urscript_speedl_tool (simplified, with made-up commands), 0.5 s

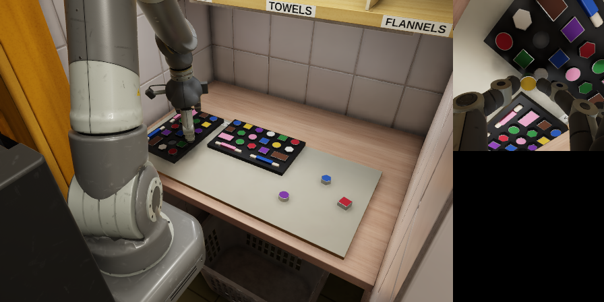R -134 576 820, 0 100 0, -11 0 99, 22, tips 0 -24 176, 30 113 165, 0 22 178, -30 113 166. Camera 647, -3 63 78, 100 4 0

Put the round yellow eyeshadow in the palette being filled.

speedl(in_tool([0.108, 0.032, 0.032, 0.01, 0.00, -0.01]), a=5)
rq_move(243)
set_thumb([0.000, 0.000, 0.000])
set_index([0.000, 0.000, 0.000])
set_middle([0.000, 0.000, 0.000])
set_ring([0.000, 0.000, 0.000])
